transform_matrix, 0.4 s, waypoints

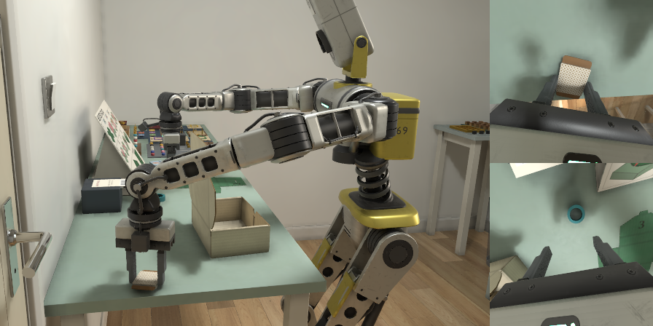R 543 -176 107, 0 0 -100, 12 -99 0, 80. L 563 360 19, 0 0 -100, -98 18 0, 49. Base. Camera 455 1272 497, -10 -96 -25, -100 9 3
right matrix: 0.992 0.123 0.000 0.543 0.123 -0.992 0.002 -0.176 0.001 -0.002 -1.000 0.107; gripper: 0.080
left matrix: -0.182 -0.983 0.001 0.563 -0.983 0.182 -0.004 0.360 0.004 -0.001 -1.000 0.019; gripper: 0.049
base: 0.000 0.000 0.000

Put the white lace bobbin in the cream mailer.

right matrix: 0.992 0.123 0.001 0.543 0.123 -0.992 0.002 -0.176 0.001 -0.002 -1.000 0.107
left matrix: -0.057 -0.998 0.006 0.556 -0.998 0.057 -0.004 0.361 0.003 -0.006 -1.000 0.105; gripper: 0.044
